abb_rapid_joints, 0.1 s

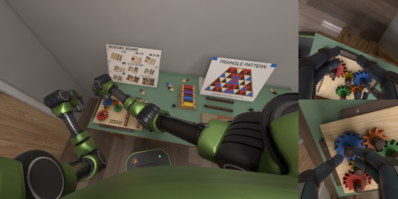R joints -41 39 54 17 -57 152, 576 244 83, 0 0 -100, -45 -90 0, 17, tips 0 -18 146, 12 16 147, -12 17 147. L joints 24 5 114 15 -81 159, 508 380 125, 0 0 -100, 100 0 0, 27, tips 0 22 145, 12 -22 146, -12 -21 146. Torso joints 650. Base. Camera 99 -8 838, 48 -8 -88, -16 -99 0
T_ROB_R: MoveAbsJ [-40.8,39.3,53.9,17.5,-56.5,152.5], vmax, fine, tool0;
T_ROB_R: g_MoveTo 17.3;
T_ROB_R: Set_thumb [0.0,-17.7,145.7];
T_ROB_R: Set_index [11.5,16.2,146.9];
T_ROB_R: Set_middle [-11.5,17.2,146.9];
T_ROB_L: MoveAbsJ [23.9,4.7,113.5,15.3,-80.9,158.7], vmax, fine, tool0;
T_ROB_L: g_MoveTo 26.8;
T_ROB_L: Set_thumb [0.0,22.3,145.2];
T_ROB_L: Set_index [11.5,-21.7,146.3];
T_ROB_L: Set_middle [-11.5,-21.5,146.5];
Set_torso [650.4];
Set_base [0.0,0.0,0.0];

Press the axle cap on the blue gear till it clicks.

T_ROB_R: MoveAbsJ [-40.8,39.5,53.1,17.6,-55.9,152.3], vmax, fine, tool0;
T_ROB_R: g_MoveTo 6.3;
T_ROB_R: Set_thumb [0.0,-12.6,145.8];
T_ROB_R: Set_index [11.5,10.1,146.9];
T_ROB_R: Set_middle [-11.5,12.1,147.0];
T_ROB_L: g_MoveTo 26.6;
T_ROB_L: Set_thumb [0.0,22.4,145.2];
T_ROB_L: Set_index [11.5,-21.2,146.2];
T_ROB_L: Set_middle [-11.5,-21.0,146.6];
Set_base [0.2,0.2,0.0];
